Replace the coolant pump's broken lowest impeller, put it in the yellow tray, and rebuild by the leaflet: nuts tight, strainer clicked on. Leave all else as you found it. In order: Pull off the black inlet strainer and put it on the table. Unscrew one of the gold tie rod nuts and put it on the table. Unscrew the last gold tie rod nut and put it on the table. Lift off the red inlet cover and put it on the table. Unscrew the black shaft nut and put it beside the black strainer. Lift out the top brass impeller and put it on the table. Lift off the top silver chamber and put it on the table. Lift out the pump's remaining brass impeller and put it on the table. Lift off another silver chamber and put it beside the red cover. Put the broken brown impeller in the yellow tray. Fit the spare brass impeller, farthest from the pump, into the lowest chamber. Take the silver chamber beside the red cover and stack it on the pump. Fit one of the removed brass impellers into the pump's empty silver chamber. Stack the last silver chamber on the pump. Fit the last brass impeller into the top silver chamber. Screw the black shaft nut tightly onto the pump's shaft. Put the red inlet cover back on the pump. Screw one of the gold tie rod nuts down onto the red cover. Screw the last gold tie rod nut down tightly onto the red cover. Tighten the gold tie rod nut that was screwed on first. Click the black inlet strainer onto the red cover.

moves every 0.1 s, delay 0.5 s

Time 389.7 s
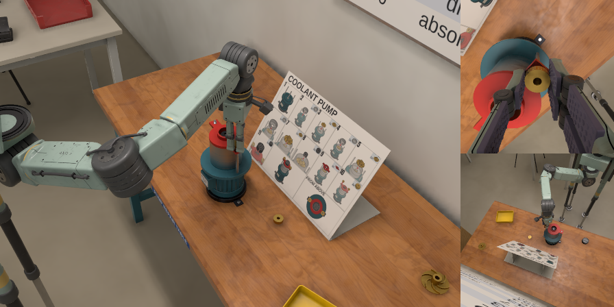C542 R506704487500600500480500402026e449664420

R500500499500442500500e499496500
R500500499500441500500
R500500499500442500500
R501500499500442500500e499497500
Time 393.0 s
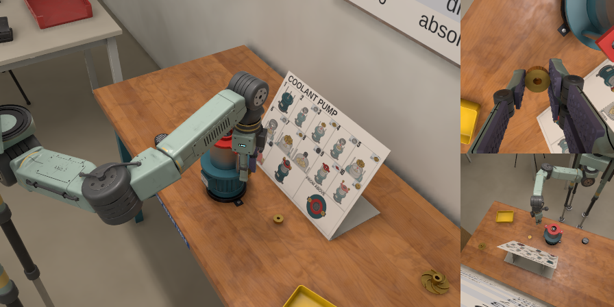C542 R511713465500600500535500594026e444671408

R502541493500509499500
R501534497500504499500
R499528499
R500521500
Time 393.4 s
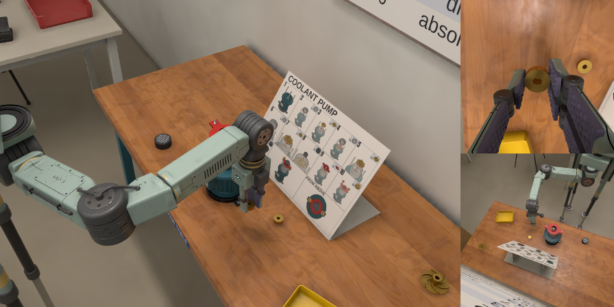C542 R514733455500600500577500564026e441679402

R500515500
R500508500
hold
hold
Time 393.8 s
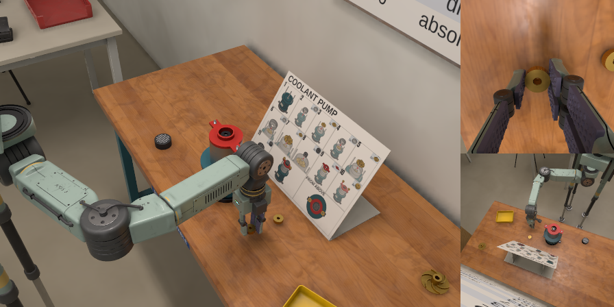C542 R515751452500600500587500550026e441688400

R500501500500500500511
hold
hold
hold
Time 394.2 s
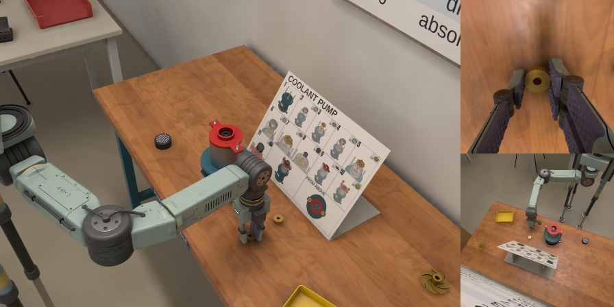C542 R515758452500600500587500550026e441691400

hold
hold
R500493500
R500480500
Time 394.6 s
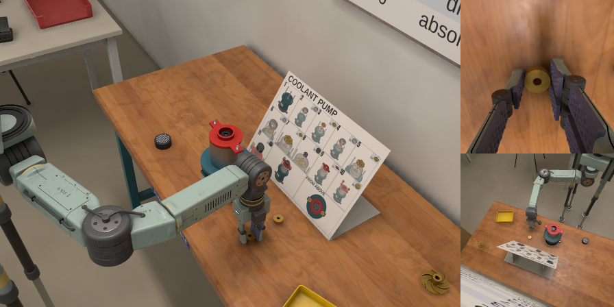C542 R515758452500600500587500550032e441691399

R499466501500500501521
R499455503
R499451506
R497450509
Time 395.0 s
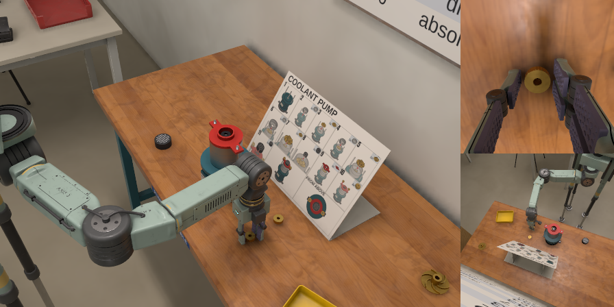C542 R515758452500600500587500550037e441691399

R495451514
R494452518
R493455522
R492457526
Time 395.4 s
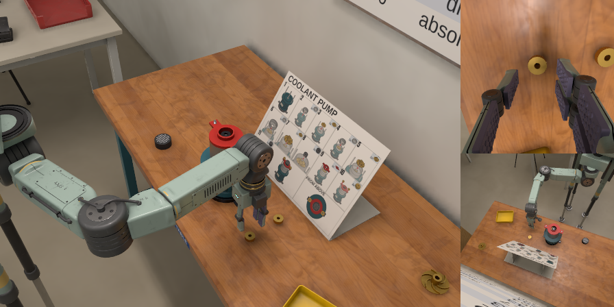C542 R514741453500600500587500550047e441684400

R491460530
R489464533
R487469537
R486471542500499500500
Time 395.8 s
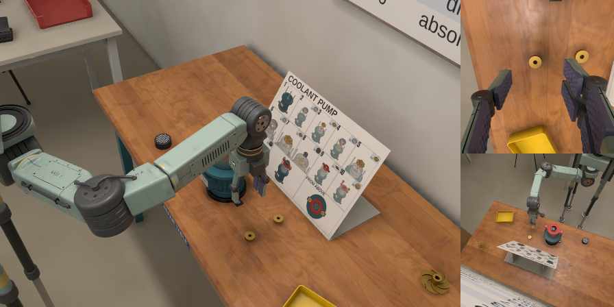C542 R512719459500600500587500550058e441673404

R486477543
R485485544
R486496541
R489506534
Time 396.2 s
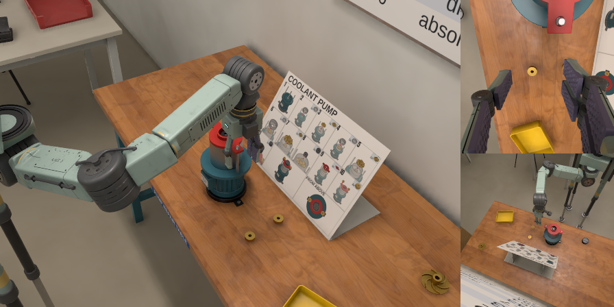C542 R507702473500600500587500550058e443664411

R494516520
R497523508
R499524502
R500521500
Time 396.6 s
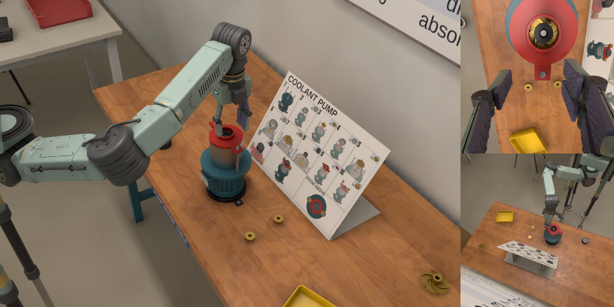C542 R500693493500600500586500551058e447657422

R500513499
hold
hold
R500500500500500500479
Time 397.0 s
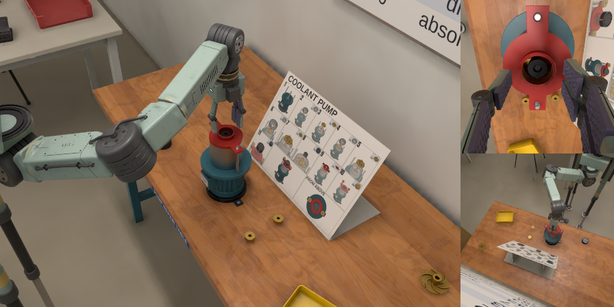C542 R498701500500600500586500551058e450659427

hold
hold
hold
hold
hold
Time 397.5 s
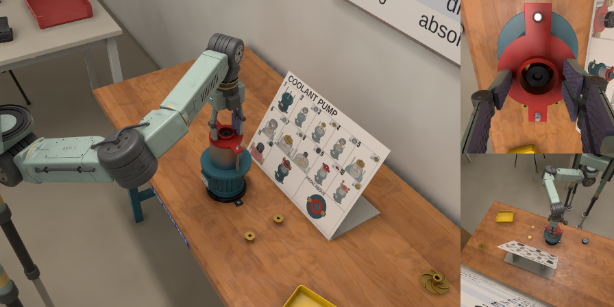C542 R498706500500600500586500551058e450662425

hold
hold
hold
hold
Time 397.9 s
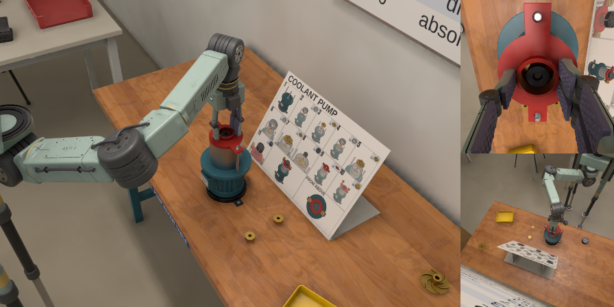C542 R498706500500600500586500550047e450662425

R500486500
R499472501
R494467507
R487471515
